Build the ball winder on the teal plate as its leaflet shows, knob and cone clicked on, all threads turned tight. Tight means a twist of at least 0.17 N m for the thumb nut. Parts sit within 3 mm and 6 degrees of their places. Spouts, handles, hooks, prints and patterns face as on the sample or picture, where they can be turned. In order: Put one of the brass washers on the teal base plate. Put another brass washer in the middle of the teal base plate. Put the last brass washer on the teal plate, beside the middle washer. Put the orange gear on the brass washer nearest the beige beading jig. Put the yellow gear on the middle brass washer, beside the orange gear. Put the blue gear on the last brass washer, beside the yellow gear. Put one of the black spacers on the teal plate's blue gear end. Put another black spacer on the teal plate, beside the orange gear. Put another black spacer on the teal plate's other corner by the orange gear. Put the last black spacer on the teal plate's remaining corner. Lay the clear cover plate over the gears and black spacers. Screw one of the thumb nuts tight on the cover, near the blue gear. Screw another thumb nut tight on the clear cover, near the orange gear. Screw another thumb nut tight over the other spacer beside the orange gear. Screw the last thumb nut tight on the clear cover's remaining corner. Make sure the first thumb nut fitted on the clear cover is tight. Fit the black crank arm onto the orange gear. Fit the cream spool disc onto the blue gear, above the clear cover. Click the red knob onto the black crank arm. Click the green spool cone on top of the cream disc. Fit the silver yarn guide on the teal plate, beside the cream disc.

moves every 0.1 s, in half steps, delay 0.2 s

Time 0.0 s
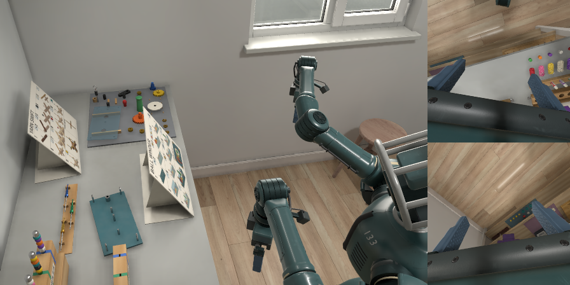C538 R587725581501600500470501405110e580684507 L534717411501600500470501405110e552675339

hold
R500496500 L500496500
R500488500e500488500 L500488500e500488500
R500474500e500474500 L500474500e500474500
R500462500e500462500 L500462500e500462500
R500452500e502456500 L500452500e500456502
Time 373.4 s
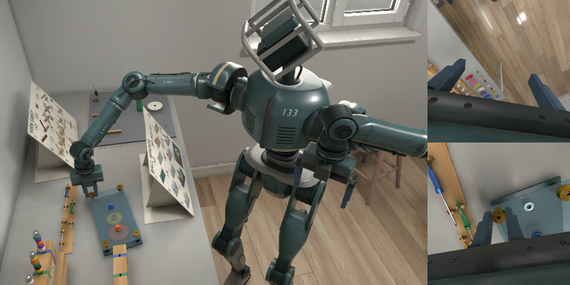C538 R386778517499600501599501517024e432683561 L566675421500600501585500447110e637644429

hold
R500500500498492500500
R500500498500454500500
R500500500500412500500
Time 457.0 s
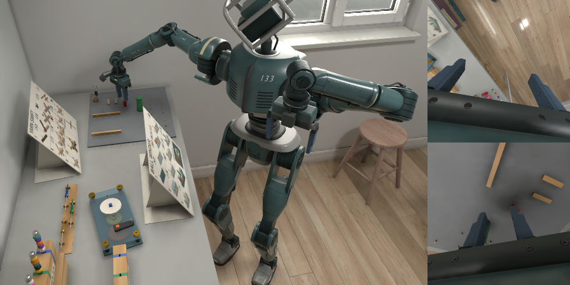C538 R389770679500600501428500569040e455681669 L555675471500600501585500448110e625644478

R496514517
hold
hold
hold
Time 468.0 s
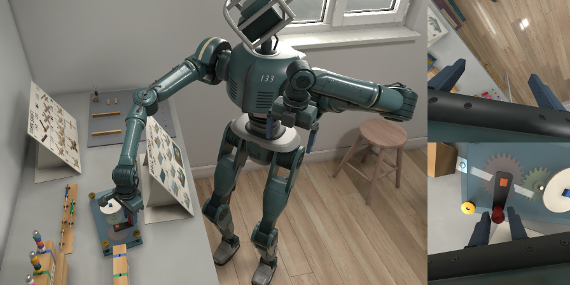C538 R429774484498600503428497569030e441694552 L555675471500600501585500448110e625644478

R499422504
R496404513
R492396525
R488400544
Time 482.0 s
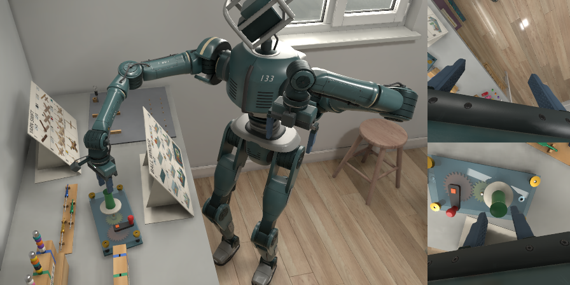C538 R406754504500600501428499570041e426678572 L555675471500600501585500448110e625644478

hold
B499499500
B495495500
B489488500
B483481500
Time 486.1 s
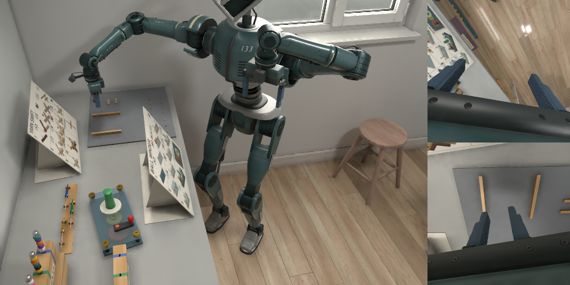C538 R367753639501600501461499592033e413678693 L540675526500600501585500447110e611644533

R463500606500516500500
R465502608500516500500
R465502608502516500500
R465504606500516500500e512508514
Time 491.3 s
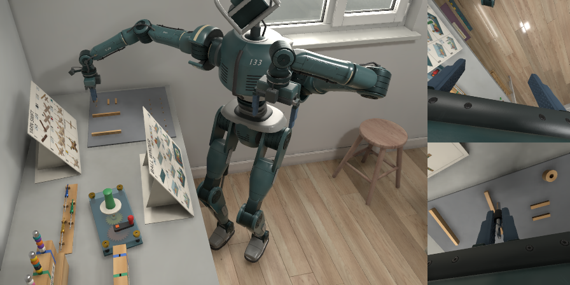C538 R357765665501600501488499599013e425680672 L547675497500600501585500447110e618644504

B517518500
B510511500
R500500502 B504505500
hold
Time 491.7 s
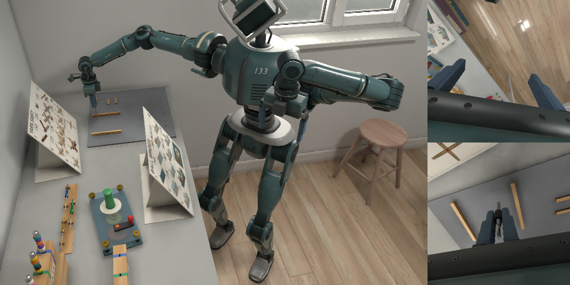C538 R360765651501600501488499599013e428680657 L550676482500600501585500447110e621644490

hold
hold
hold
R502496498
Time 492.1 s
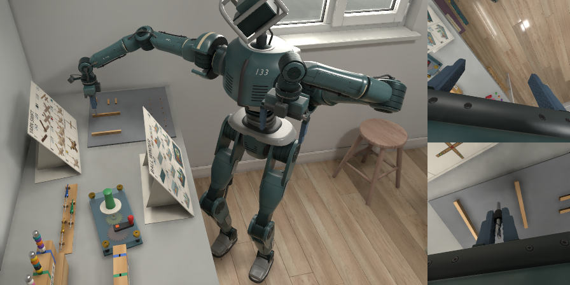C538 R360765650501600501488499599013e428680656 L551675481500600501585500447110e622644488

R506478483500498500500
R513462462500496500500
R520462432500496500500
R529474409500494500500
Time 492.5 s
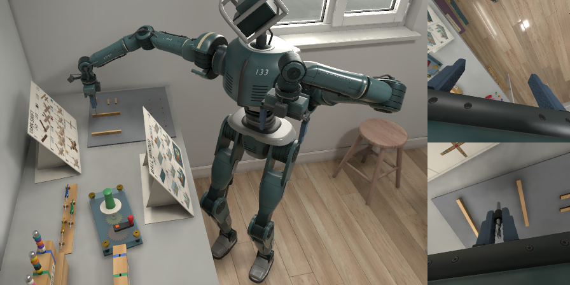C538 R361762647501600501487499599013e429680657 L551675481500600501585500447110e622644488

R533486394500494500500
R535494392500494500500
R534498390500494498500
R535500392498494498500
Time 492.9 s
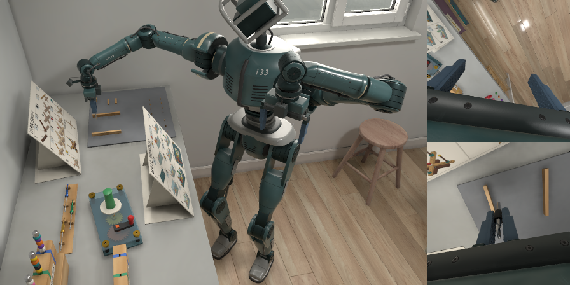C538 R367758628501600501483499599013e430680659 L551675481500600501585500447110e622644488

R535500392498492500500
R535500392500492500500
R534498390500494500500
R534500390500494500500
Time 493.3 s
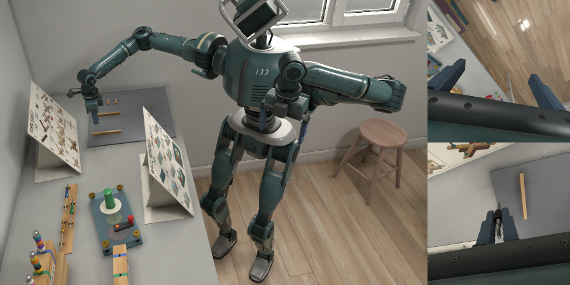C538 R374758605501600501478499598013e426679653 L551675481500600501585500447110e622644488

R533500392500494500500e473492437
R535498392498494500500e474490431
R533498392498494500500e475492425
R535500392500494500500e480498422
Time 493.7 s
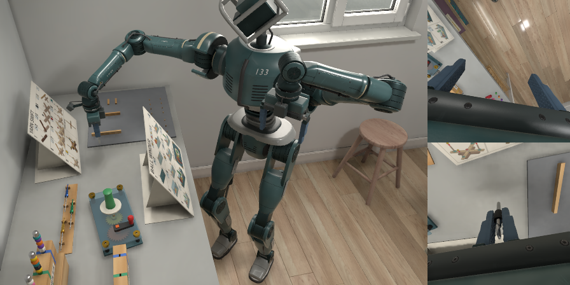C538 R380758582501600501474499597013e421679641 L551675481500600501585500447110e622644488

R535498392500494500500e486498415
R535498392500492500500e489498413
R533498392500492500500e495498408
R535500392500494500500e498504405
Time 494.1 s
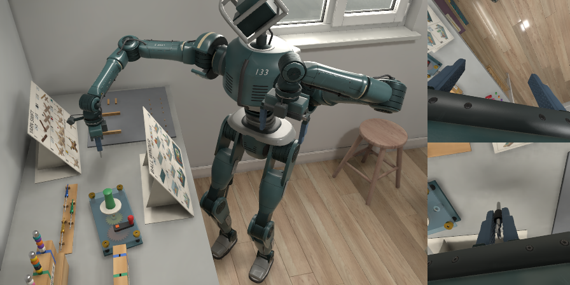C538 R387758559501600501470499595013e417677625 L551675481500600501585500447110e622644488

R535500392498494500500e506504404
R533504392498494500500
R532516400498494500500
R529526411500494500500
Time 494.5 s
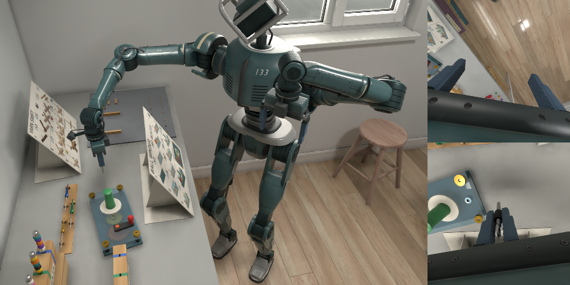C538 R394758536501600501465499594013e416678605 L551675481500600501585500447110e622644488

R520534441
R509536468500498500500
R501526492498498500500
hold
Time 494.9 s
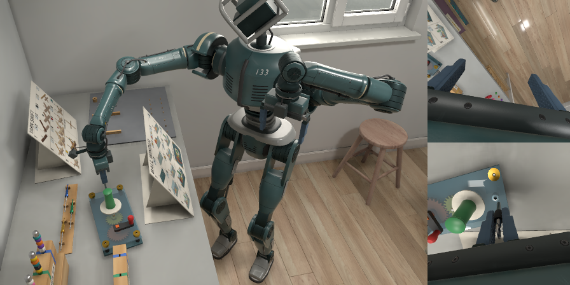C538 R399764520501600502462499593013e421682587 L551676481500600501585500447110e622644488

hold
hold
hold
hold
hold
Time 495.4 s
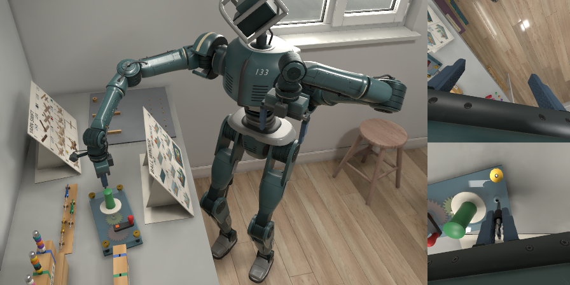C538 R399766520501600501461500592013e422684585 L551675481500600501585500447110e622644488

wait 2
R500502500
R500506498
R501510496
R501510494
R501510496
R500512500
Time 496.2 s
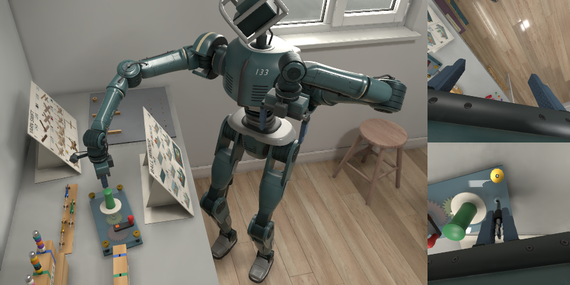C538 R399767519501600501461500592013e422684585 L551675481500600501585500447110e622644488

R500512500
R500512500
R500512500
R500512500
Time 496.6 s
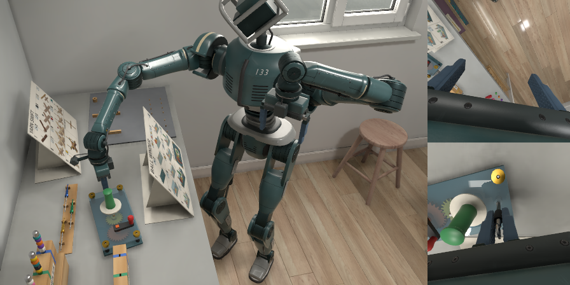C538 R399769519501600501461500592013e422686584 L551675481500600501585500447110e622644488

R500512500
R500512500
R500512500
R500512500
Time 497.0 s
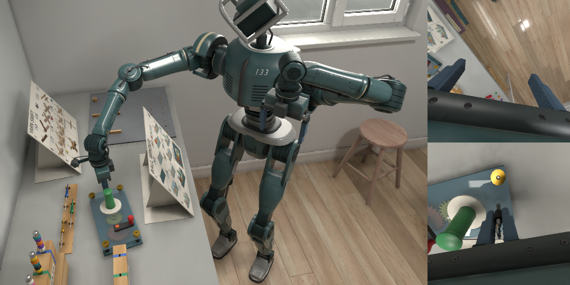C538 R399772519501600501461500592013e423687583 L551675481500600501585500447110e622644488

R500512500
R500510500
R500510500
R500508500
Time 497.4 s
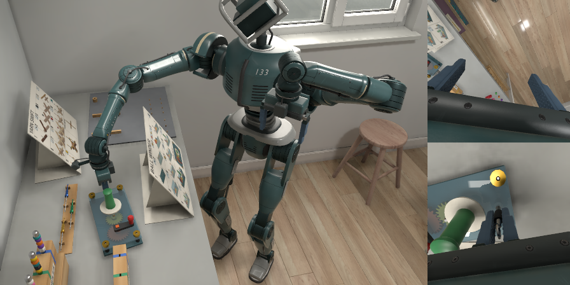C538 R399775519501600501461500592013e423689583 L551675481500600501585500447110e622644488

R500506500
hold
hold
R500500500502500500510
hold
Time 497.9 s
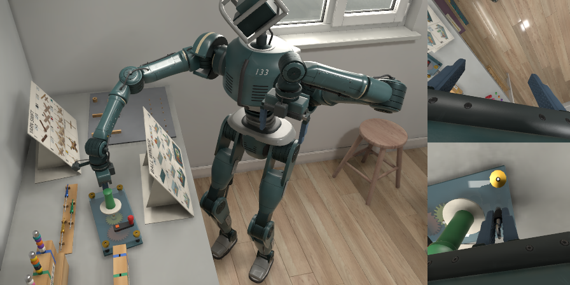C538 R399776519501600501461500592013e424690582 L551675481500600501585500447110e622644488

hold
hold
R500488500
R500468500
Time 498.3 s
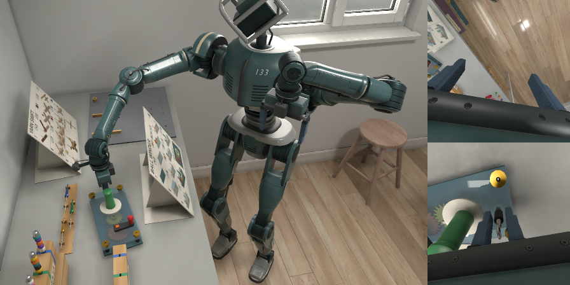C538 R399776519501600502461499592023e424690582 L551675481500600501585500447110e622644488

R500442500
R500424500
R499414508500500500540
R497410521500500500540
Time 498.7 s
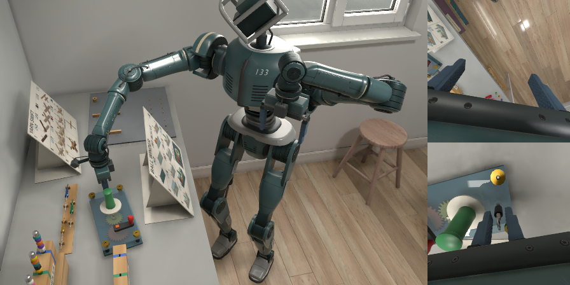C538 R399770519501600501461499592023e423686583 L551675481500600501585500447110e622644488

R492420544500500500540
R490438568500500500540e479460578
R486460587500500500540e481472590
R484474597500500500538e486480595
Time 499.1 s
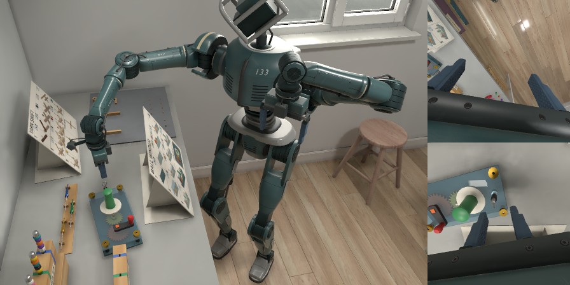C538 R399752523501600501461499592044e419677592 L551675481500600501585500447110e622644488

R486486595
R487488589
R489490574
R492492556
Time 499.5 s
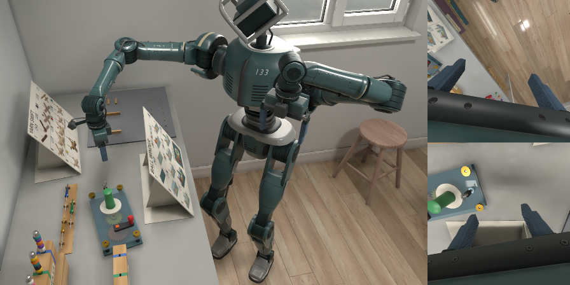C538 R396745542500600500461500592080e416672611 L551675481500600501585500447110e622644488

R495496533
hold
hold
R500500500
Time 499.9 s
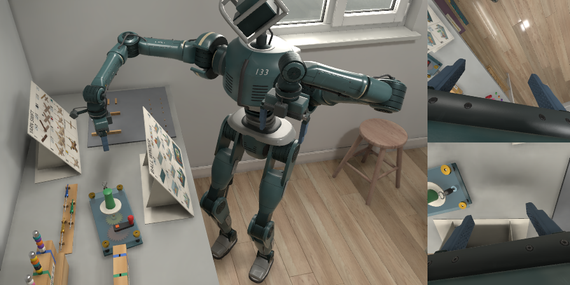C538 R394744554501600500461500592091e417673623 L551675481500600501585500447110e622644488

hold
hold
hold
hold
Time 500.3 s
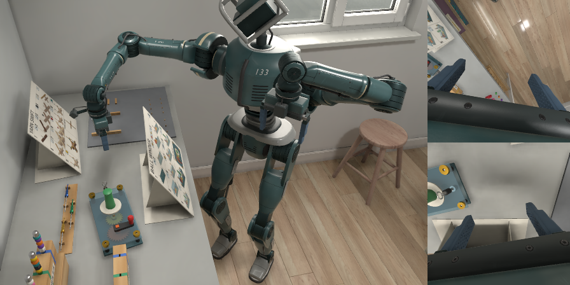C538 R394744555501600501461500592091e417673624 L551675481500600501585500447110e622644488

hold
hold
hold
hold
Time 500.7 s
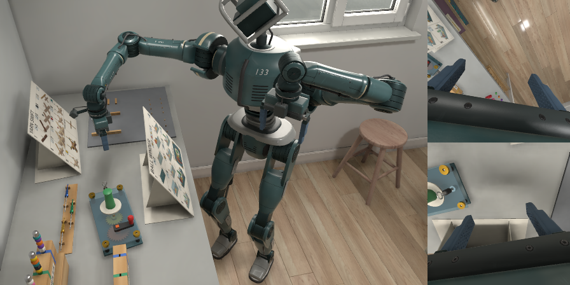C538 R394744555501600501461500592091e417673624 L551675481500600501585500447110e622644488

hold
hold
hold
hold
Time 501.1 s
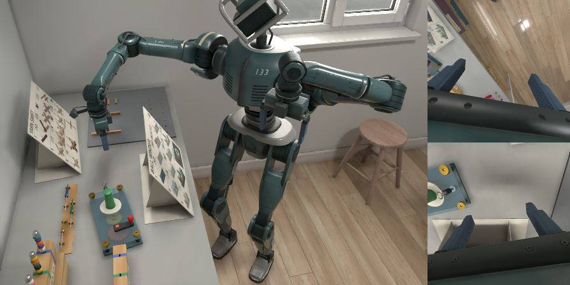C538 R394744555501600501461500592091e417673624 L551675481500600501585500447110e622644488

done
